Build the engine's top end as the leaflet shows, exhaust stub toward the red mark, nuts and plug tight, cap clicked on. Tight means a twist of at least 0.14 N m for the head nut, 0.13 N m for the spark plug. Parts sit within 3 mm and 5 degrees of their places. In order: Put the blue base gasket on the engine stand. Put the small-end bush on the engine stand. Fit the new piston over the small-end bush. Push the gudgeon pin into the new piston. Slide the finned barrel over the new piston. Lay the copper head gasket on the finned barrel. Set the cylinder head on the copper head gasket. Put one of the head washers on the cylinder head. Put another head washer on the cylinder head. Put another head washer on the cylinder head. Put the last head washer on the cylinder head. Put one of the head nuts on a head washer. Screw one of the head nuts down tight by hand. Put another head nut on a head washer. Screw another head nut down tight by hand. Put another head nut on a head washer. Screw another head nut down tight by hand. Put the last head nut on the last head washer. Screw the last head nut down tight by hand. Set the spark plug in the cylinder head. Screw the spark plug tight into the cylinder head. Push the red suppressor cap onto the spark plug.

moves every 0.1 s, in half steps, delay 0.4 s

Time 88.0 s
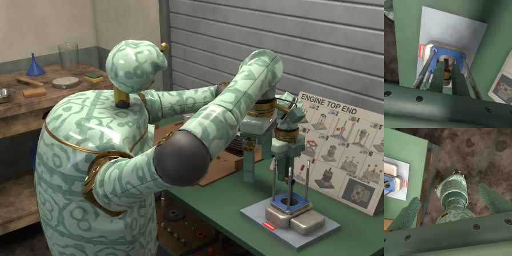C521 R532622495499600499458499409110e492586438 L563672577500600501582499557015e523627636

L501498496
L503498494
L504498493
hold
L500498497
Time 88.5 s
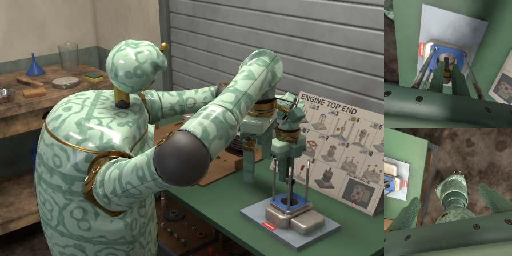C521 R532622495499600499458499409110e492586438 L563672577500600501582499557015e524627635

L500498500
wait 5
L499498499500500500510
L499498499500500500506
hold
hold
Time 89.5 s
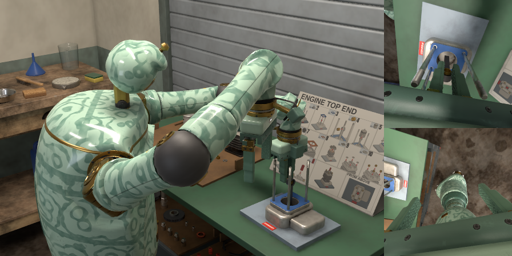C521 R532622495499600499458499409110e492586438 L564672576500600501582499557015e524627634

hold
hold
L494502508
L490504515499502499500
L491504514
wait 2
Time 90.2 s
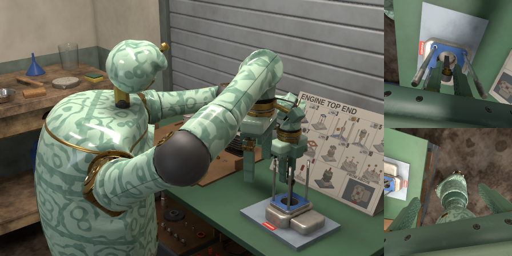C521 R532622495499600499458499409110e492586438 L564672576500600501582499557021e524627635

hold
L497498500500500500488
L499498501
hold
hold
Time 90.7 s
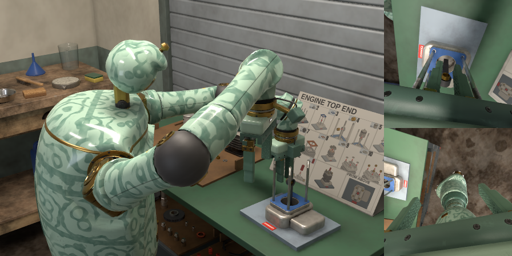C521 R532622495499600499458499409110e492586438 L563672578501600500583499556021e523628637

L499500499
L500500497
L503500494
L503498494
L503498494
L503498494
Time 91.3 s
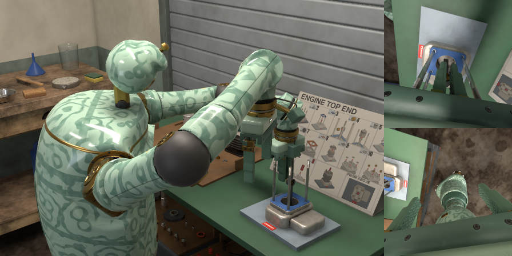C521 R532622495499600499458499409110e492586438 L563672578501600500583499556008e523628637

L503500494
L503500494
L503498494
L501498496
L503498494
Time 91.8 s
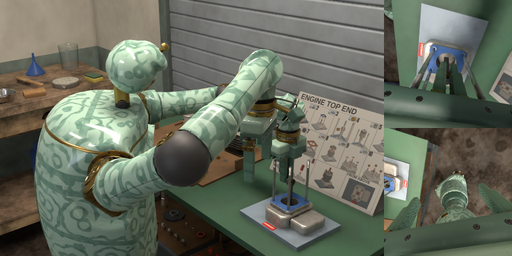C521 R532622495499600499458499409110e492586438 L564672576500600500583499556008e524628635

hold
L500500500500500500500
L499498499
hold
L500498497
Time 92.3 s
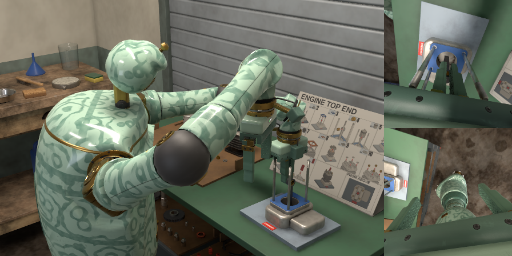C521 R531622496499600499458499409110e492586438 L564673576500600501582499557008e524628634

hold
hold
L496480501
L493460507
L493434507
L496418504
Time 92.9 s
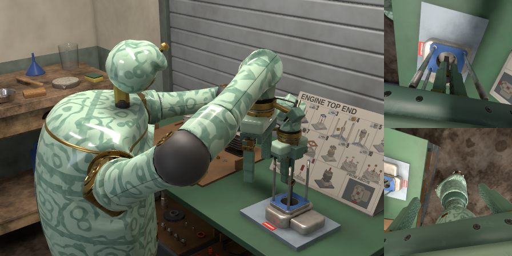C521 R532622496499600499458499409110e492586438 L564673576500600501583499556008e524628634

L496414501
L499424501
L499454501
L499484501
hold
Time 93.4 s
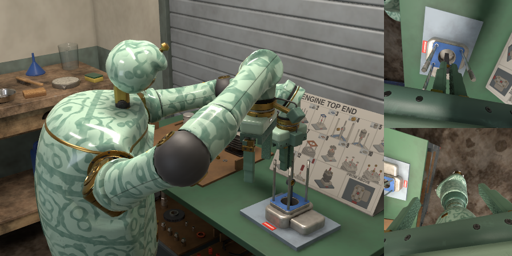C521 R532622495499600499458499409110e492586438 L563658577500600500583499556008e523616635

hold
hold
hold
hold
hold
